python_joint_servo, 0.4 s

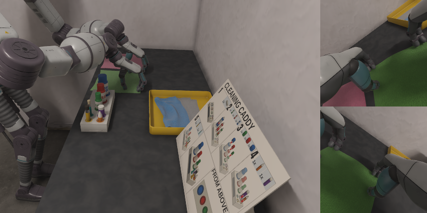R joints 69 40 -83 110 22 -72 77, 648 -72 23, 0 1 -100, 100 0 0, 47, tips 22 25 153, 30 92 155, 6 92 154. L joints 33 24 -31 109 9 -80 36, 660 126 23, 0 1 -100, -100 -1 0, 46, tips 21 -25 153, 30 -91 154, 6 -91 154. Torso joints 528. Base. Camera 716 -1167 611, 6 84 -54, 100 -4 6
right.servo_j([1.202, 0.701, -1.440, 1.914, 0.386, -1.262, 1.347])
right.gripper.move(0.047)
right.move_thumb(0.022, 0.025, 0.153)
right.move_index(0.030, 0.092, 0.155)
right.move_middle(0.006, 0.092, 0.154)
left.servo_j([0.575, 0.424, -0.541, 1.907, 0.154, -1.402, 0.631])
left.gripper.move(0.046)
left.move_thumb(0.021, -0.025, 0.153)
left.move_index(0.030, -0.091, 0.154)
left.move_middle(0.006, -0.091, 0.154)
torso.move(0.528)
base.move(0.000, 0.000, 0.000)

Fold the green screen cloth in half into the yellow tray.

right.servo_j([1.195, 0.698, -1.442, 1.903, 0.379, -1.253, 1.347])
right.move_thumb(0.022, 0.024, 0.154)
right.move_middle(0.006, 0.092, 0.155)
left.servo_j([0.569, 0.424, -0.542, 1.898, 0.150, -1.389, 0.631])
